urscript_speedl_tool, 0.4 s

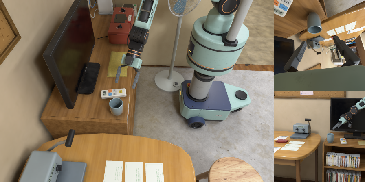R -57 683 638, -29 70 -65, 92 0 -40, 80. Camera 1563, 0 76 65, 100 0 0

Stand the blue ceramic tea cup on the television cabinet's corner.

speedl(in_tool([0.000, 0.000, -0.001, 0.00, 0.00, 0.00]), a=5)
rq_move(2)
